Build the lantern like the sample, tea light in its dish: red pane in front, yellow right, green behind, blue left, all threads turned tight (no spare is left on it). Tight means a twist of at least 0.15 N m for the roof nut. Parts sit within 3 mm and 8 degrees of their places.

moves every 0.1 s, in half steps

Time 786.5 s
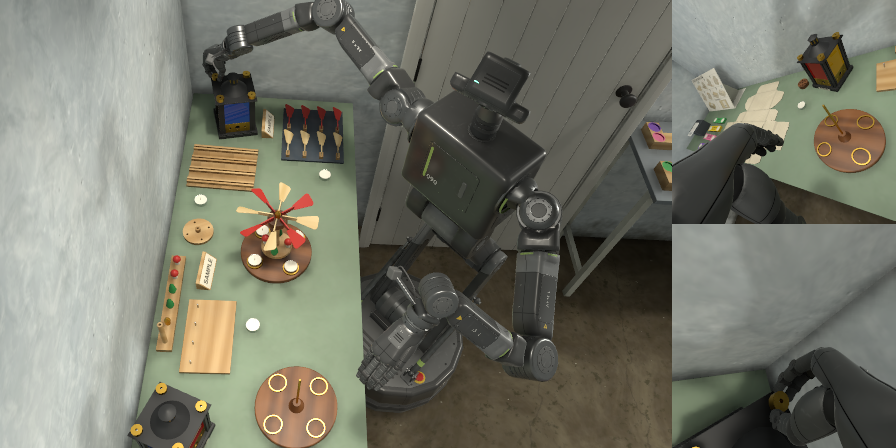C555 R441834621500600500430500572016t514532624i524563625m505562624r490540557l479540552e527748594 L560806373500600500574500567096t515512623i521394624m504394625r487393622l472396602e643801374

R498496496500598500500t500499500i500501500m500501500r500500501
R499496498500534500500t501499500i500502500r500499501
R502496499500452500500t501499500i500502500m500501500r500499500
R504496500500414500500t501499499i500503500m500501499
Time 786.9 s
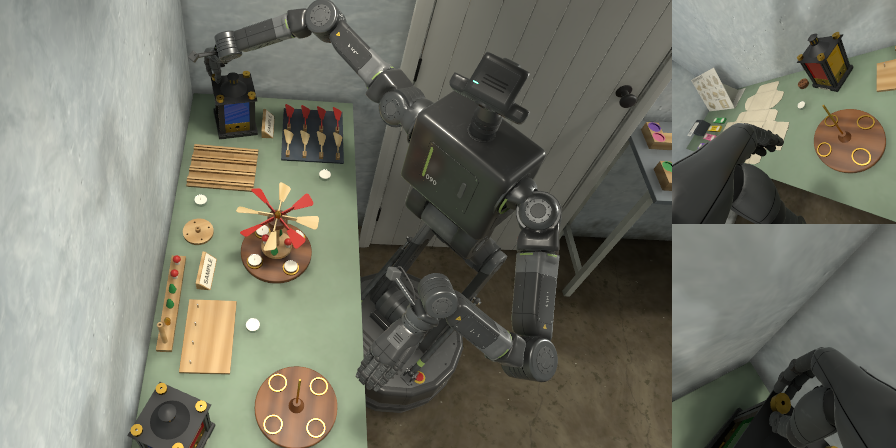C555 R440834621500600500447500585021t513529624i523565625m505564625r490540558l479540552e525751593 L559807372500600500574500567096t515512623i521394624m504394625r487393622l472396602e643801374

R507496501500418500500t501498499m500502499
R503496501498426501500i500501500m500502499
R500496500498432501500t500499500m500502500
R500498500501438502500m500501500
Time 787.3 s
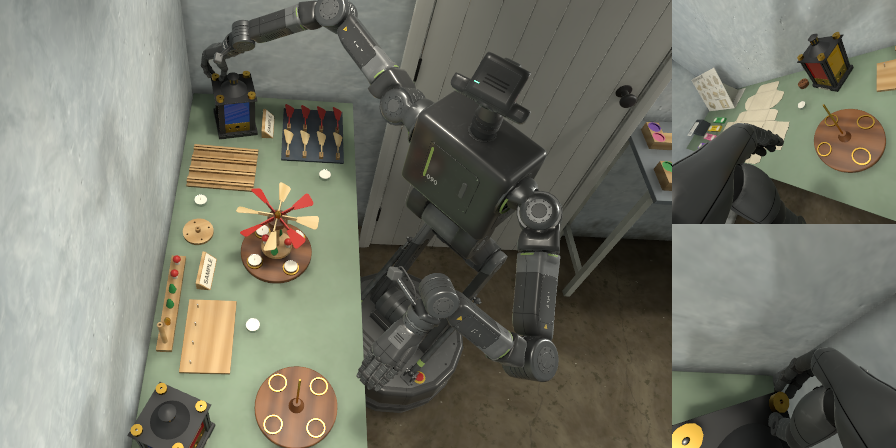C555 R440834621500600499412501547025t514527623i523567625m505567624r490540557l479540552e531749597 L560806373500600500574500567096t515512623i521394624m504394625r487393622l472396602e643801374

R502498499502438499500t500499501m500501501r500500503l500499504
R502498499502436499500t501498501i500501500m501502501r500501508l500499507
R501498497500434500500t501503501i500497501m501497501r500500508l500499507
R501498497500430500500
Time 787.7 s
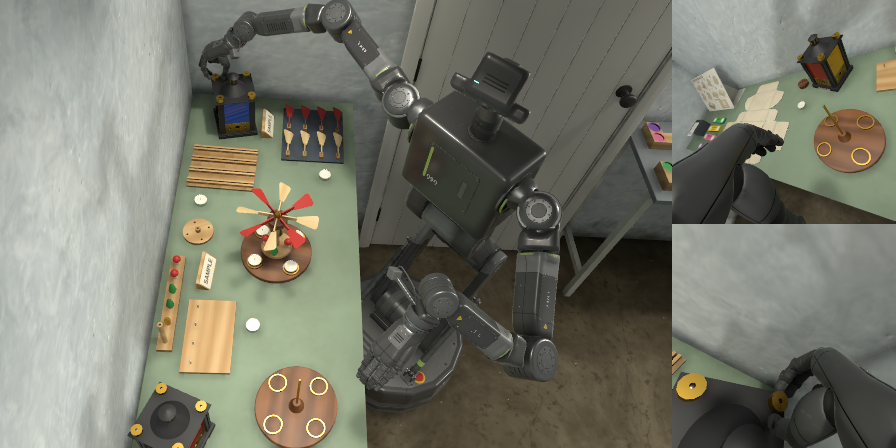C555 R441834622501600500401501511027t514526624i523567625m506568625r490540563l479539557e534759601 L560806373500600500574500567096t515512623i521394624m504394625r487393622l472396602e642801374

R500496496500462500500t501505500i500496500m500496500
R500496496501516502500t500501500i500498499m501500500
R503496496503554501500t501509497i500495498m500498498r500501499l500500499
R503494496503564501500t502514496i499494498m500495498r500500497l501500497
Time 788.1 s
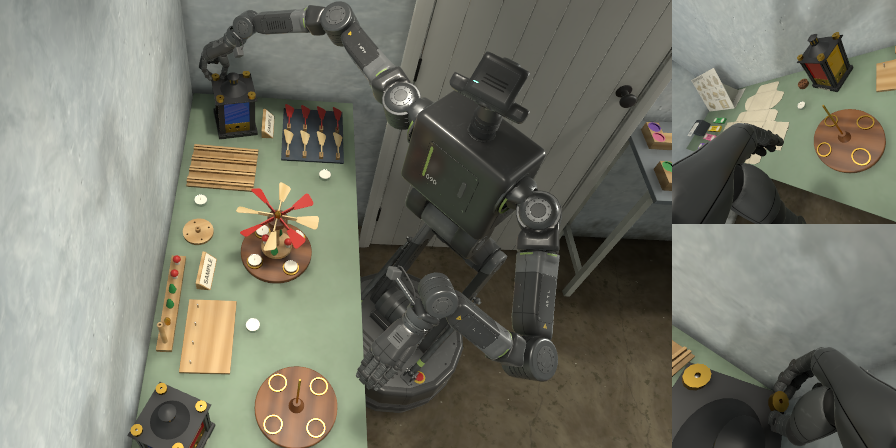C555 R440834622500600500400500505020t515530624i524565625m507564625r490540566l479539560e535759602 L560806373500600500574500567096t515512623i521394624m504394625r487393622l472396602e643801374

R500494496500564500500t502516495i499491498m499494498
R498494496498562501500t503519493i498488496m499492497r500500497l501501497
R498496496499562503500r500500497l501501497
R500496496501566502500
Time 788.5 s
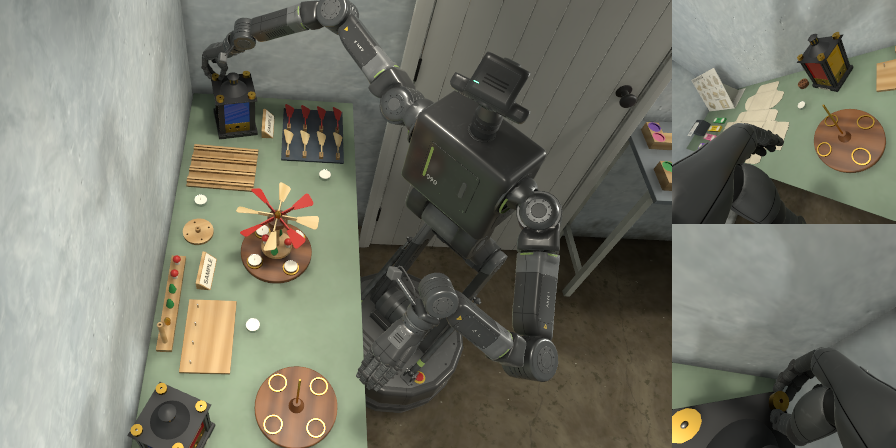C555 R441834621500600500411500546016t513532624i524563625m505562624r491540562l479540556e530748597 L560806373500600500574500567096t515512623i521394624m504394625r487393622l472396602e643801374

R500494496500570500500t505521493i498488497m500493498r500500497l500500498
R498494496500582500500t503513496i499492498m500495498r500500499l500500499
R498494496498598501500t501502500i500498500m500499500r500500501l500500501
R499496498501578502500t500499500i500501500m500501500
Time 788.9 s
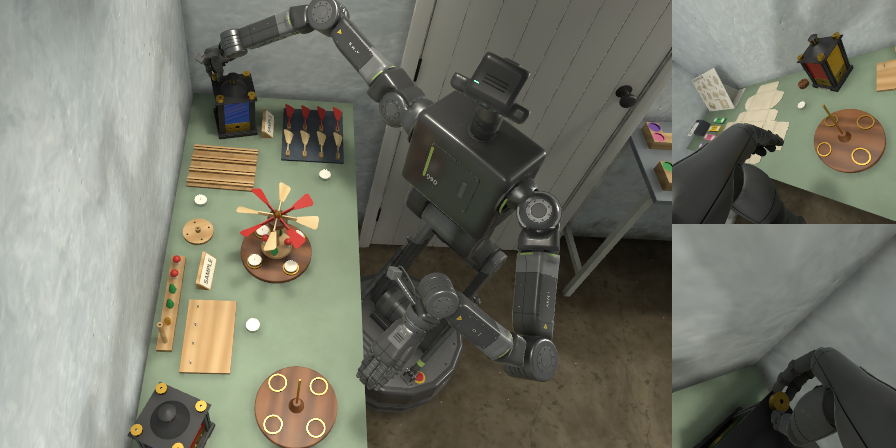C555 R440834621500600500449500586016t512532624i525563625m505562624r491540560l479540554e524750592 L560806373500600500574500567096t515512623i521394624m504394625r487393622l472396602e642801374

R501496497500500500500t501499500i500502500m500501500
R504496498500432500500t502499499i500503499m500502499
R504494500498412501500t502498500i500503500m500502500
R504496500498422501500i500502500m500502500
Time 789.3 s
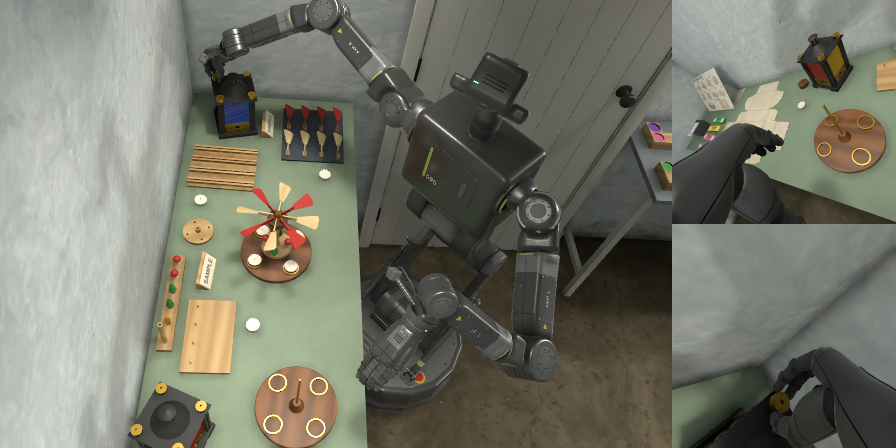C555 R440834621500600500430500572022t513529624i525566625m505565624r491540561l479540555e526747593 L560806372500600500574500567096t515512623i521394624m504394625r487393622l472396602e643801374

R502498499500432500500t500499500m500501499
R500498500500438500500
R500496500500440500500t501499500m501500500r500500502l500500502
R502498499500440500500t501498500i499501500m501501501
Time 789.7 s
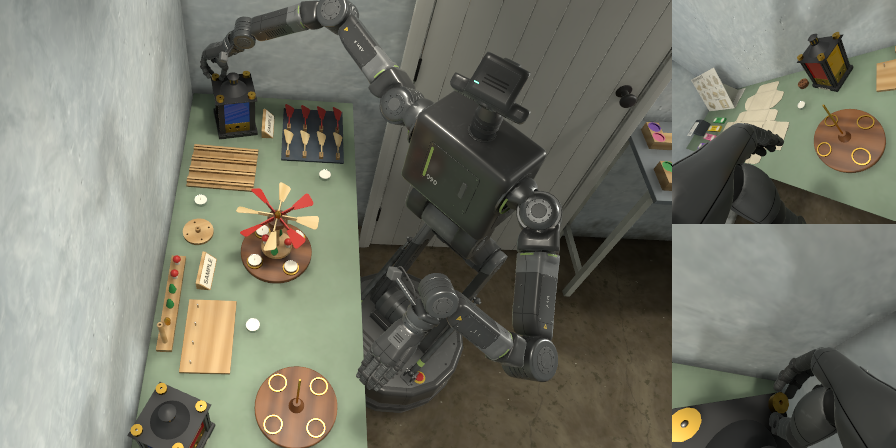C555 R440834621500600499406500535024t513528624i525567625m506566623r491540562l479540556e532751598 L560806373500600500574500567096t515512623i521394624m504394625r487393622l472396602e642801374

R504498498502438499500t502500501i499499500m501502502r499500504l500499504
R501498497502432499500t501503500i499496500m500498501
R501498497501434502500t501504501m500497501
R500496496501472502500t500504500i500501500m500495500
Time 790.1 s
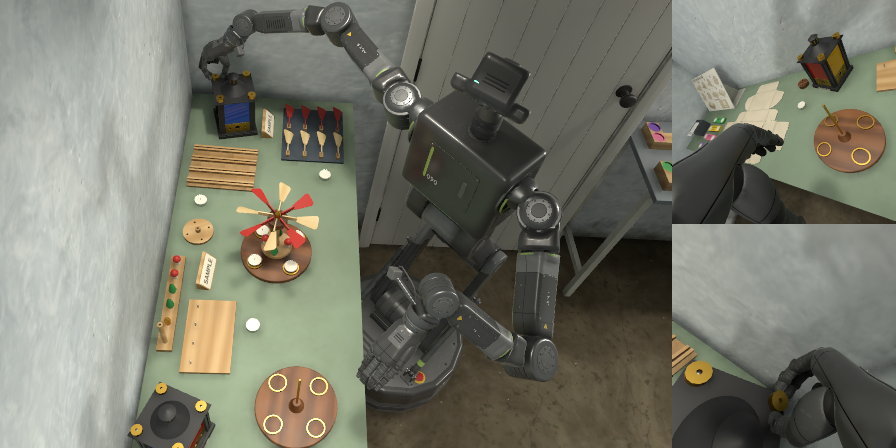C555 R441834622500600499400500491021t515529624i524566626m506565625r490540566l479539560e534762601 L560806373500600500574500567096t515512623i521394624m504394625r487393622l472396602e643801374

R501496497500526500500t500503499i500498499m500499499
R503496496502558499500t502514495i499493498m500495497r500501498l500501498
R502496495501564502500t503521492i499489497m499492496r500500497l501500497
R500494496501562502500t503520493i498488497l501500497
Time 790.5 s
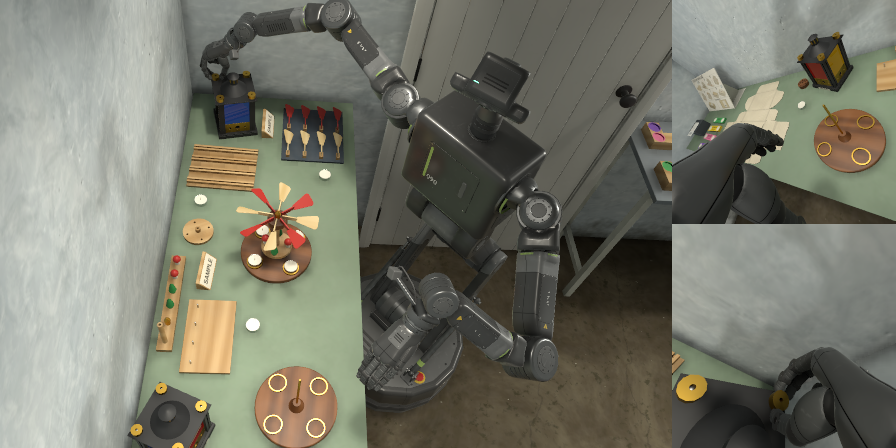C555 R441834622501600500402500518017t514533623i524565625m506563624r490540564l479539558e534755600 L560806372500600500574500567096t515512623i521394624m504394625r487393622l472396602e643801374

R498494496498562501500t503519493i498487496m500491497r500500497l501501497
R498494496500562500500t503520493r500500497l501501497
R498496496500566500500t504521492i498487496
R498496496501570502500t505523491m500491496r500501497l500500498
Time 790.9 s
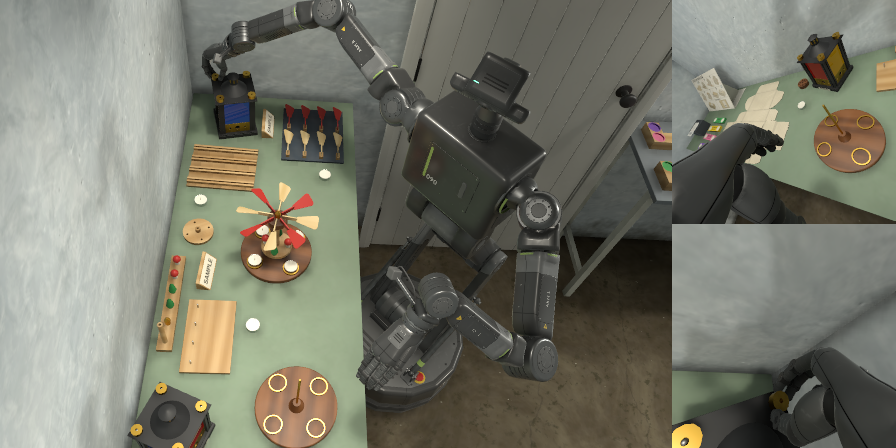C555 R441834621501600500418501557016t513532623i524564625m506562624r490540561l479540555e528746594 L560806373500600500574500567096t515512623i521394624m504394625r487393622l472396602e643801374

R500496496501582502500t503513496i499493498m500495498r500500499l500500499
R498496496500598500500t501501500i499500500m500499500r500500501l500500501
R498496496498572501500t501499500i500501500m500501500
R501496497498494501500t501499500i500502500m500501500
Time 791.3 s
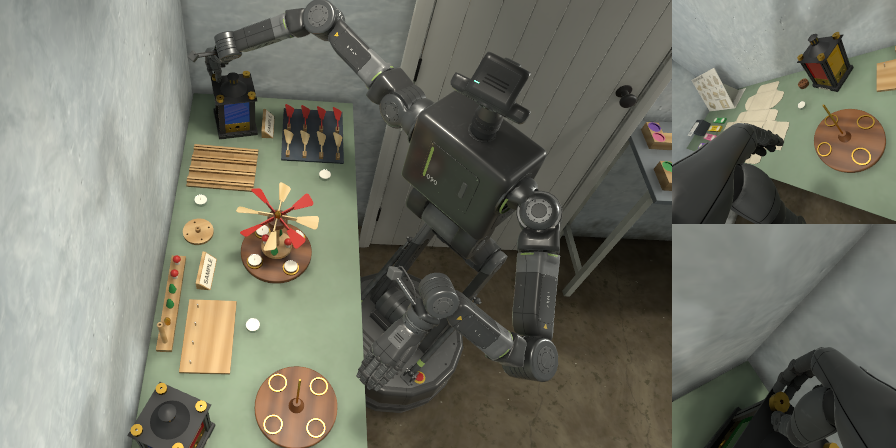C555 R440834621500600500461500592018t512530624i524564625m506563625r490540561l479540555e522751590 L560806373500600500574500567096t515512623i521394624m504394625r487393622l472396602e643801374

R504496498500428500500t502499500i500503500m500502500
R504496500500414500500t501498500i500503500m500502500
R504496500500422500500m500502499
R502498499500430500500
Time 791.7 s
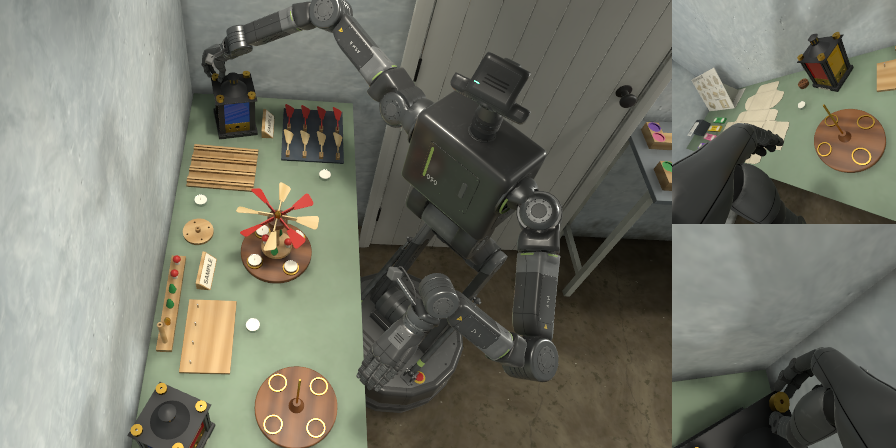C555 R440834621500600500421500562024t513528624i524567625m506566625r490540561l479540555e527746593 L560806372500600500574500567096t515512623i521394624m504394625r487393622l472396602e643801374

R500496500500436500500
R500498500500440500500t501499500m500501501r500500502l500500502
R503498501500440500500t501498500
R504498498500438500500t502501500i499498500r500500505l500499504
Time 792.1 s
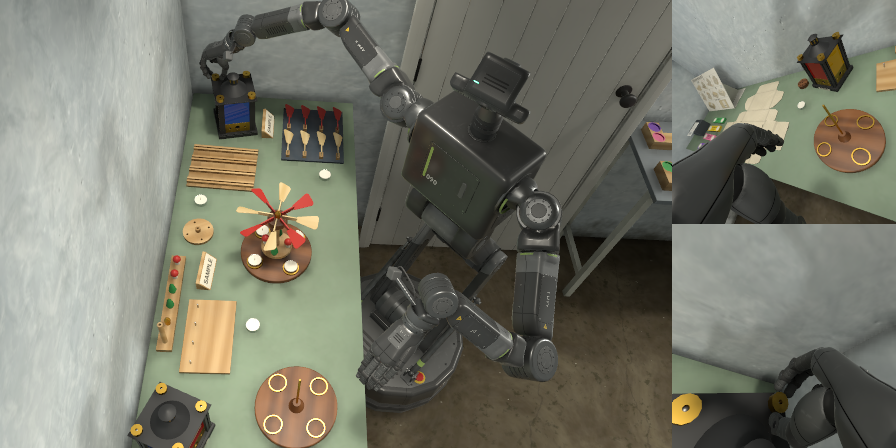C555 R440834622500600500403500524025t514527624i524567625m506567625r490540562l478540556e533753600 L560806373500600500574500567096t515512623i521394624m504394625r487393622l472396602e642801374

R501498497500434500500t501503500i499496500m500496500
R500498496500432500500i500496500m500496500
R498496496501452502500t500503500i500501500m500496500
R500494496501478502500t501502500i500498500m500499500
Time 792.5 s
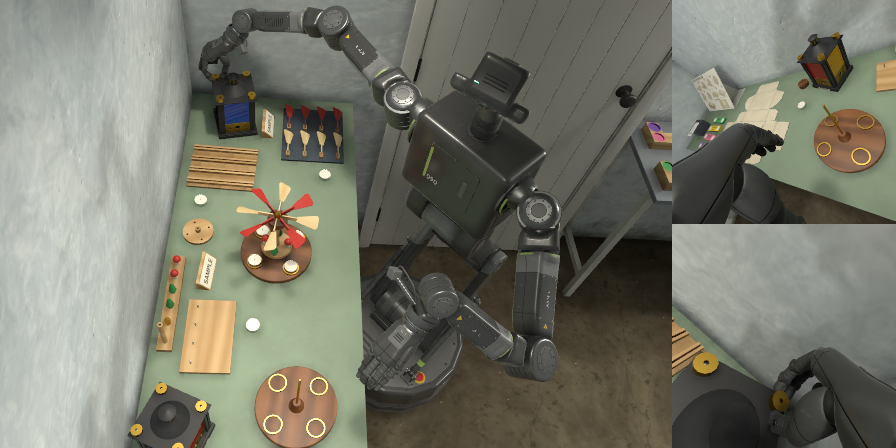C555 R440834622500600499402500482021t515529624i524565625m506564625r490540566l478539559e532764600 L560806373500600500574500567096t515512623i521394624m504394625r487393622l472396602e643801374

Rt502515495i499492497m500494497r500501498l501500498
Rt503527490i498486496m499489495r500500497
Rt502521493i498490497m499490496l501500497
Rt502521493i498489497m499489496r500500497
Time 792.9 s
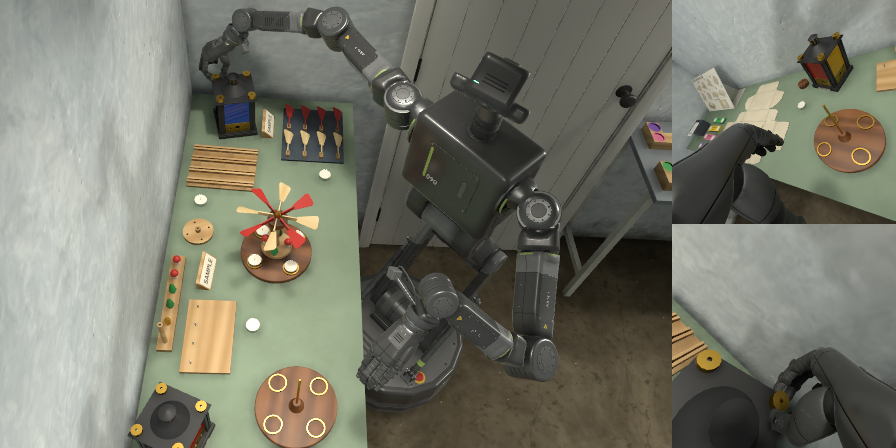C555 R441834622500600499402500480017t515532623i524563625m506563624r490540564l479539557e532764600 L560806373500600500574500567096t515512623i521394624m504394625r487393622l472396602e643801374

Rr500500497l501500497
R498494496r500500497
Rm500491496r500500497l500500498
Rt502520493i499490497r500500497l500500498
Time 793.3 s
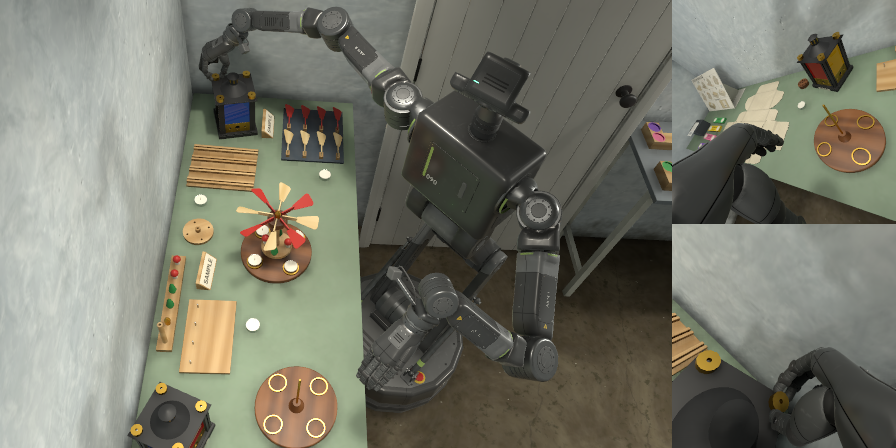C555 R440834622500600499402500480017t515531624i523563625m506562625r490540560l479539554e532764600 L560806373500600500574500567096t515512623i521394624m504394625r487393622l472396602e643801374

hold
Rt502522492m500491496r500501498l500501498
Rt502521493
R501494497502512499500t501519493i498491497m500492496r499501498
R501496497502538499500t501519494m500492497r499501499l500501499
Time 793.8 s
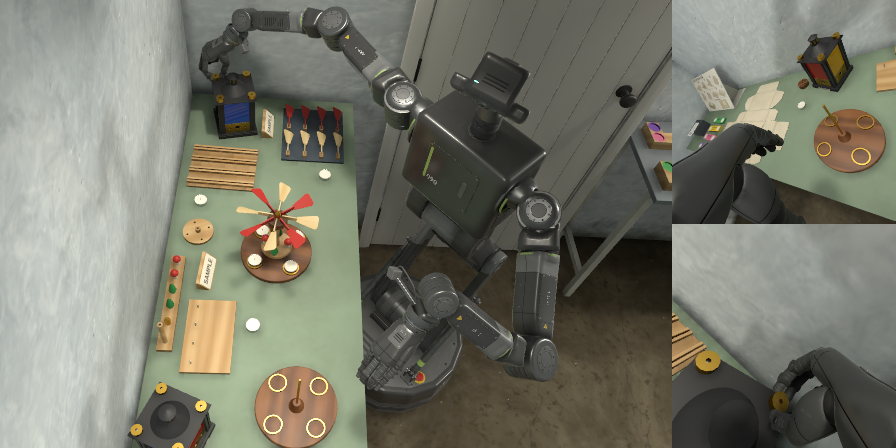C555 R440834622500600500401500483017t515531624i524563625m506562625r490541557l479540552e532764600 L560806373500600500574500567096t515512623i521394624m504394625r487393622l472396602e643801374

R501494497500560500500t501518494i498492498m500493497
R501494497501566502500t502518494r500502499l500501499
R499494498501564502500t502517494
R499494498500562500500l500501500
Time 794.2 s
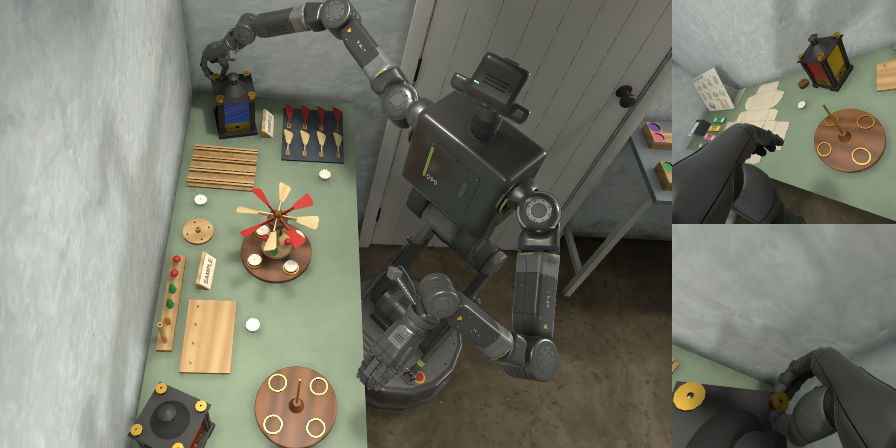C555 R440834621500600500402500519017t514531624i523563625m506563625r490542556l478541551e533753600 L560806373500600500574500567096t515512623i521394624m504394625r487393622l472396602e643801374

R498494496498564501500t502516495i499493498
R500494496500566500500
R501494497500568500500
R501496497500574500500t502512497i499496499m500494498
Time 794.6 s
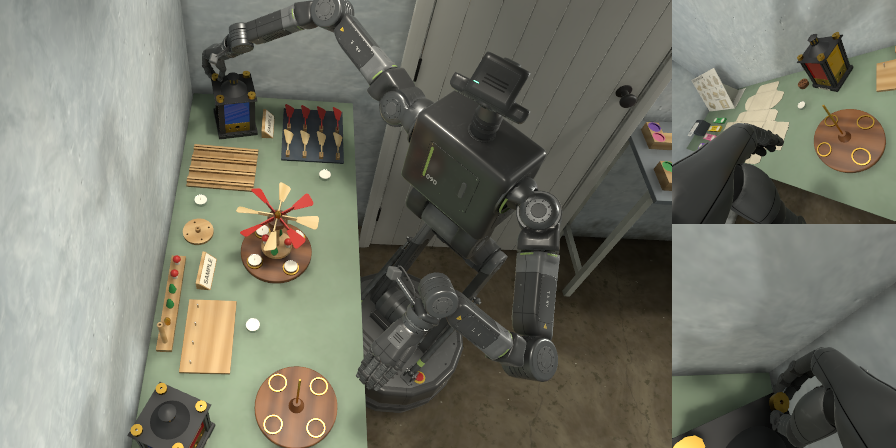C555 R440834621501600500423501564017t513531624i523562625m506563625r490543556l478542551e527746593 L560806373500600500574500567096t515512623i521394624m504394625r487393622l472396602e642801374

R499496498500590500500t501504499i500499499m500498499
R499494498501594502500t501499500i500501500m500500499
R502496499500528500500t501499500i500502500m500501500
R504496500500448500500t501498500i500503500m500501499
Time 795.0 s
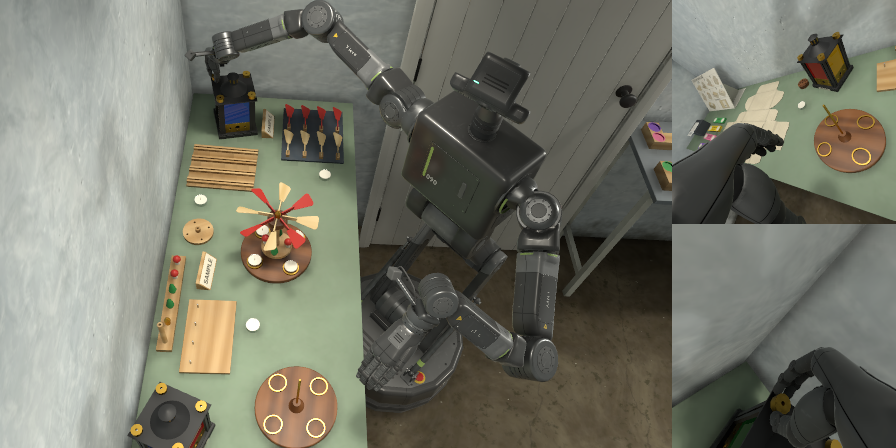C555 R439834621500600500460500592020t513529624i523563625m506566625r490543556l478542551e522751590 L560807372500600500574500567096t515512623i521394624m504394625r487393622l472396602e643801374

R507496501500414500500t500497500i500503500m500501500
R507496501500420500500t500497500i500503500m500502500
R504498500500430500500
R501498502500436500500t501499500i500502500r500499502l501498502
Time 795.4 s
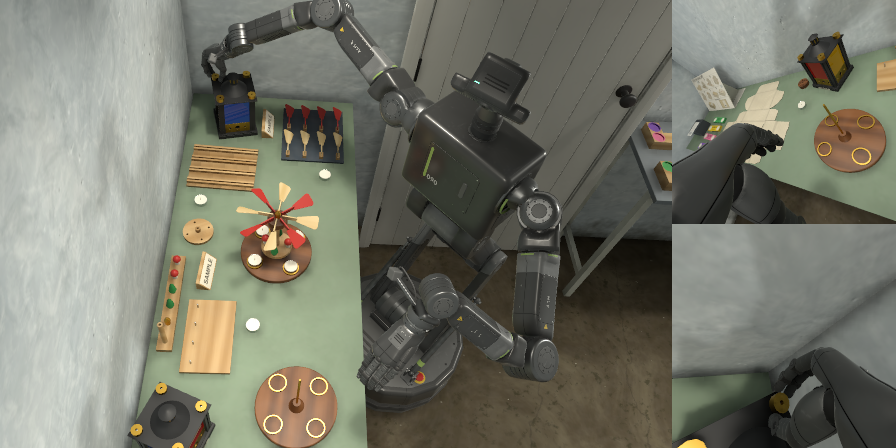C555 R440833621500600500417500556026t513526624i523567625m506567625r490543556l478542551e528746594 L560806372500600500574500567096t515512623i521394624m504394625r487393622l472396602e643801374

R501498502500440500500t501499500m500501500r500498506l500499503
R502498499500440500500r500499505l501498506
R502498499502440499500r500499503l500500504
R501498497502436499500t501504500i500496500m500495500r500499505l501499505
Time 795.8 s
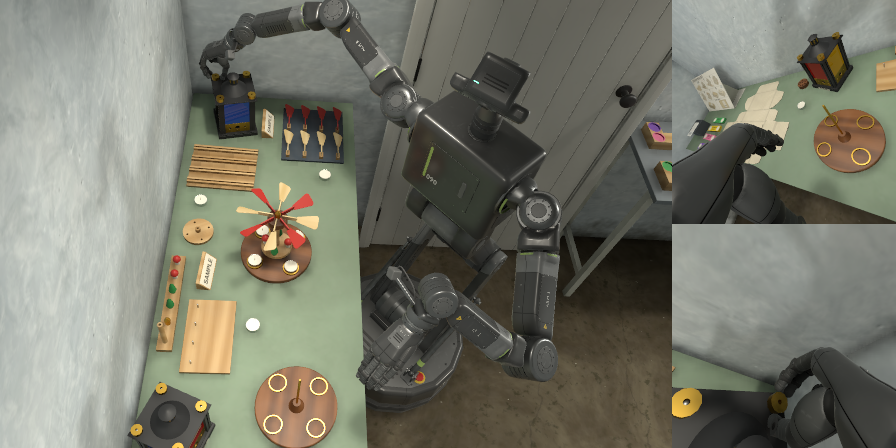C555 R440834622500600500402500518027t514526624i523568625m506568625r490541561l479540556e534755600 L560806373500600500574500567096t515512623i521394624m504394625r487393622l472396602e642801374

R501498497500432500500
R500496496501452502500i500496500m500495500
R500496496501504502500t500503500i500501500
R503496496502548499500t501504499i500498499m500498499
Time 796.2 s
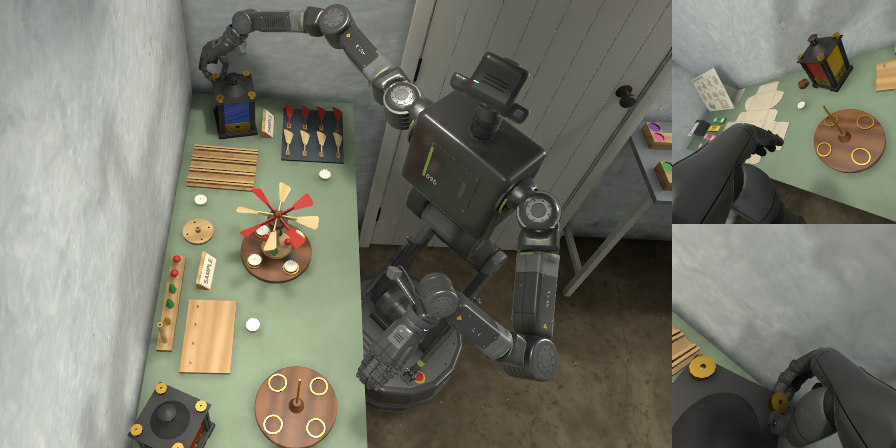C555 R440834622500600500401500488020t515529624i523564625m506563625r490540566l479539559e534761601 L560806373500600500574500567096t515512623i521394624m504394625r487393622l472396602e643801374

R503494496500562500500t502514496i499493498m499494497r500501498l500500498
R499494494501562502500t502514496i499491498m499492497r500500497
R499494494501562502500t502516495i499490497m499491496l501500497
R499494494501562502500t503519494i499489497m500490496r500500497
